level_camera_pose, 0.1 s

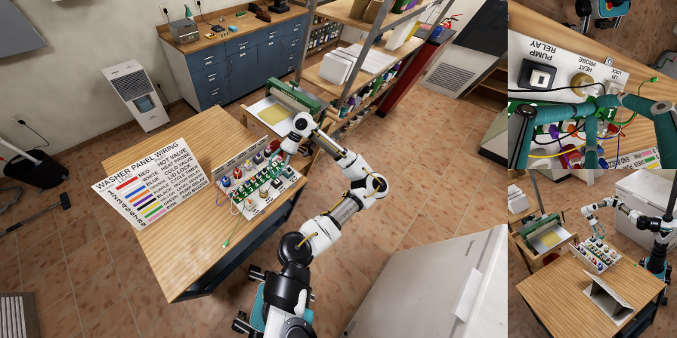R 102 753 466, -38 82 -43, -73 -55 -40, 6, tips 0 -3 197, 13 4 198, -10 4 198. Base. Head -71 56. Camera 902, 0 83 56, 100 0 0
R526688367462582457427445460006t500500500i500500500m500500500 B500500500 E500500

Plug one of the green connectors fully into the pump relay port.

R533697373459583463437444446002t500509496i481493493m518491492
